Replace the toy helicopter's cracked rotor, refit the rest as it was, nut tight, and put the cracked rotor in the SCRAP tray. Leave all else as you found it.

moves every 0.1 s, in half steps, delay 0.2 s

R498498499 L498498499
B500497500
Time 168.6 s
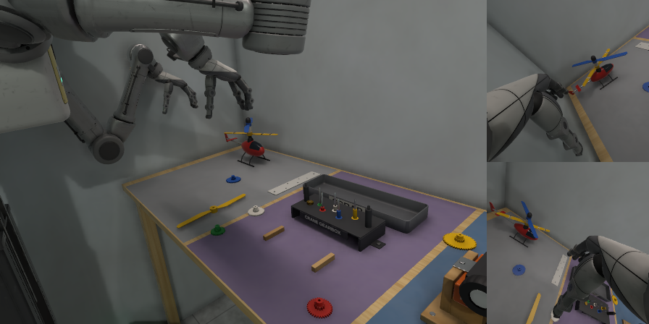C519 R483537469500600500583500555104t509490633i525612635m507613635r489613631e512489383 L433544548500600500417500445104t509510633i525388635m506387635r489387631e373563503

B502489500
B503479500
B505468500
B506458500
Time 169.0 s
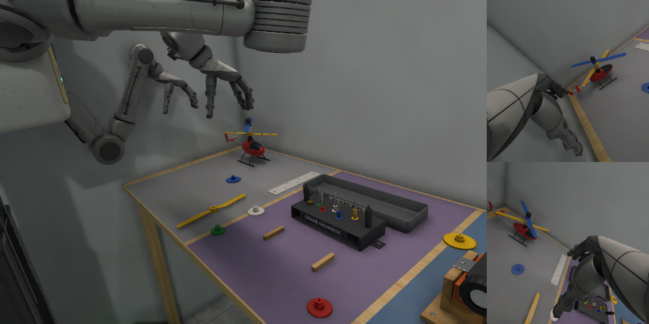C519 R484537468500600499583500555104t509490633i525612635m507613635r489613631e514489382 L433545548500600499417500445104t509510633i525388635m506387635r489387631e374562502

B507450500
B508444500
B509438500
B509435501
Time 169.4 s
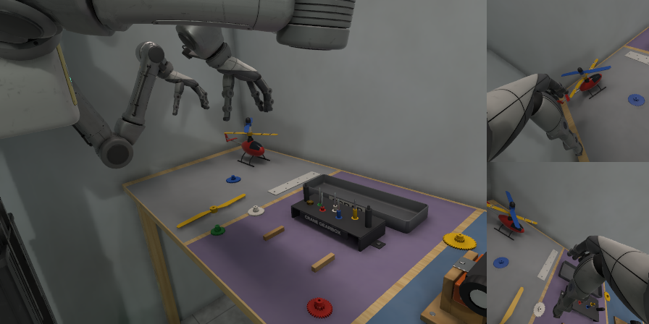C519 R496537454500600500583500555104t509490633i525612635m507613635r489613631e525489369 L446544534500600499417500445104t509510633i525388635m506387635r489387631e386562489

B509433500
B509433500
B509435500
B509439500
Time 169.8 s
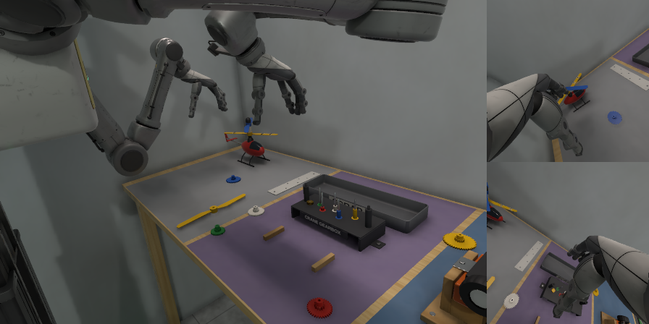C519 R514537434500600500583500555104t509490633i525612635m507613635r489613631e544489348 L464544513500600499417500444104t509510633i525388635m506387635r489387631e404562468

B508445500
B507452500
B506460500
B505470500
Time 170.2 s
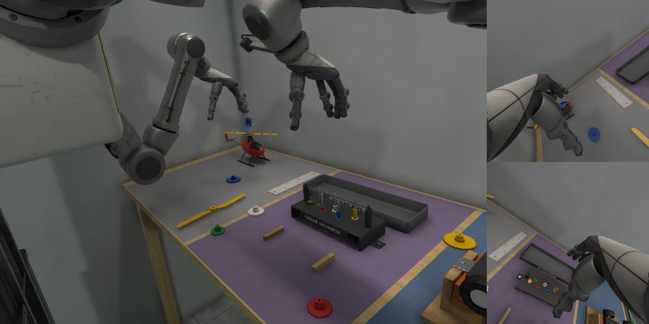C519 R534537411500600500583500555104t509490633i525612635m507613635r489613631e561489328 L484544491500600500417499444104t509510633i525388635m506387635r489387631e422562448

B503480500
B501490500
hold
hold
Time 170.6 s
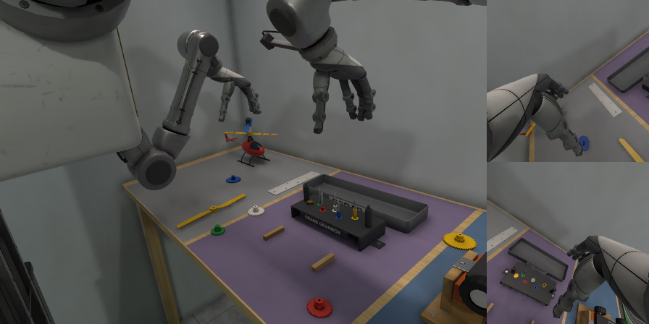C519 R542537402500600500583500555104t509490633i525612635m507613635r489613631e571489318 L492544482500600500417499444104t509510633i525388635m506387635r489387631e431562438

hold
hold
hold
hold
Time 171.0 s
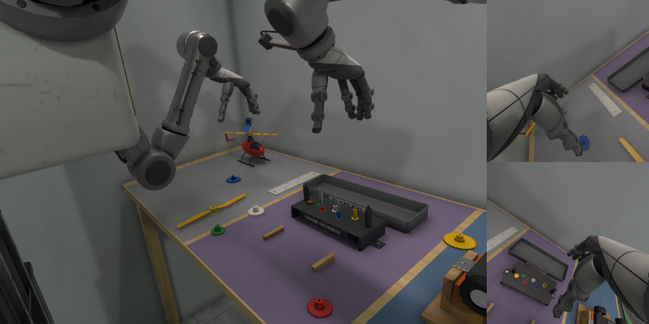C519 R541537403500600500583500555104t509490633i525612635m507613635r489613631e571489318 L491544483500600499417500444104t509510633i525388635m506387635r489387631e431562437

Lr500505501
Lr499529498
Li501500500r499563474
Lr500560447
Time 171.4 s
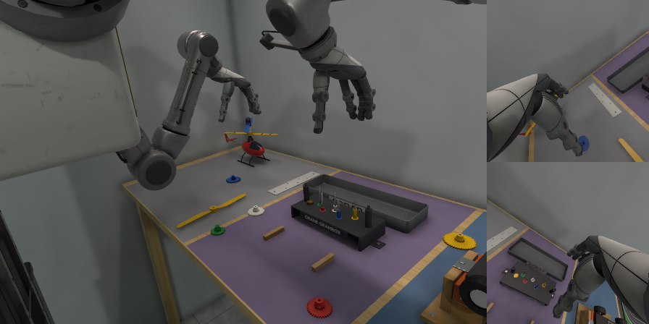C519 R542537402500600500583500555104t509490633i525612635m507613635r489613631e571489317 L492544482500600500417500444104t509510633i525388635m506387635r489388632e431562437

Lr506533450
Lr502507469
Lr500502491
Lr500499495
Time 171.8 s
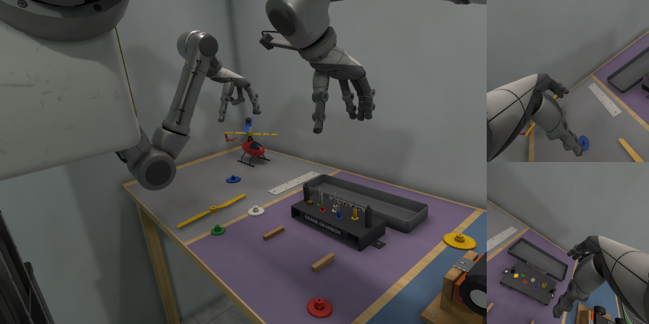C519 R542537403500600500583500555104t509490633i525612635m507613635r489613631e571489318 L491544482500600500417500444104t509510633i526388635m506387635r489457580e431562437

R501498490 L498496506500496500500t501495501i500503501m500503500
R507498472 L499494523500488500500t501492501i500507501m500506500e490492528
R517498452 L500488544500478500500t502490500i500510500m500509500r500500499e489486545
R527498434 L501484568501466498500t502490500i500510499m500510500e506480546
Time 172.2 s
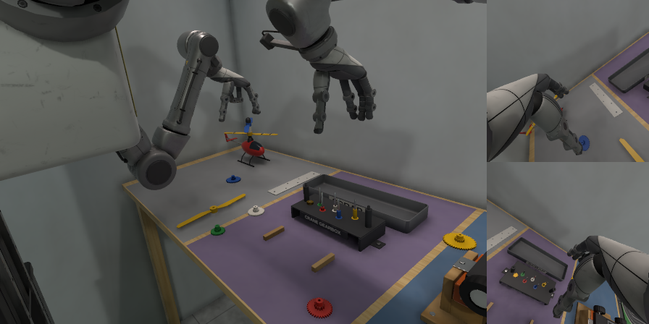C519 R542537402500600500583500555104t509490633i525612635m507613635r489613631e571489317 L491544483500600499417499444104t509509633i526388635m506388635r490457572e432562437

R531500419 L503480583501458498500t502490500i500509499m500511500e522476542
R532500415 L505480590503454500500t502490500i500509500m500511500e532470540
R532498418 L502480595503452500500t502490500i500510500m500511500e543468533
R531498419 L502484598503452500500t502490500i500510500m500510500e544468531
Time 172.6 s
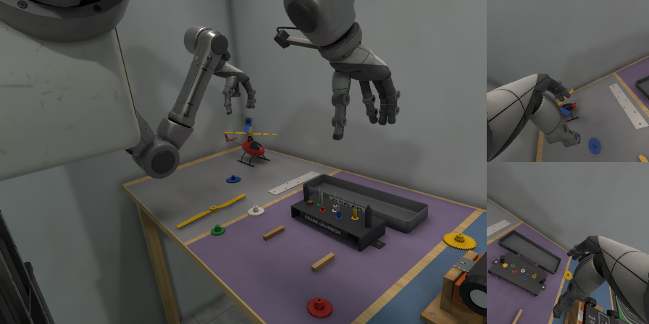C519 R548537387500600500583500555104t509490633i525612635m507613635r489613631e572486300 L492541499500600499436499423075t511494634i526403635m506402635r490457571e432558447

R527498426 L502490598503452500500t502490500i500510500m500510500
R520498444 L501492599503452500500t502491500i500511500m500511500
R512498463 L502494598503454500500t501491500i500510500m500511500
R506498484 L501498592503456500500t500494499i500503500m500503499r500500499
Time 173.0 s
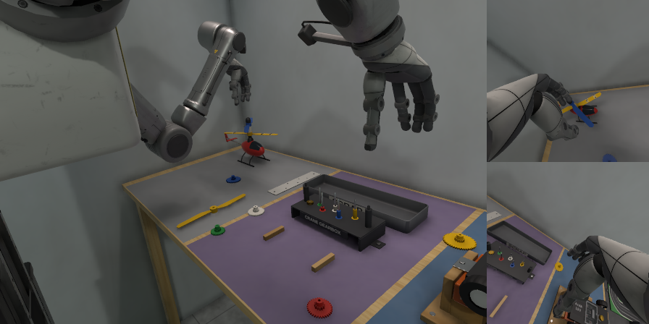C519 R555537370500600500583500555104t509490633i525612635m507613635r489613631e568480277 L493539520500600499467499406049t513481634i526416635m506416635r490457571e441551454

L500500581503462500500t500502500m500501500r499500500
R497500500 L500500560503472500500t500501500i500502500m500502500
L499498536503482500500t499500500i500501500m501500500
Lt501484497i499508499m500507498r500500498
